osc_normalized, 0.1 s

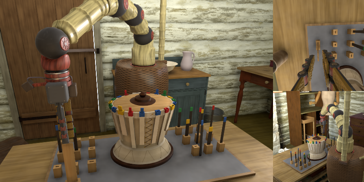R 585 -599 238, -1 0 -100, -97 26 1, 21. Base. Camera 1141 -642 551, -84 44 -32, 47 88 0

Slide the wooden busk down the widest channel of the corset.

[0.000, 0.001, -0.039, 0.001, -0.003, 0.000, 0.75, 0.000, 0.000, 0.000]
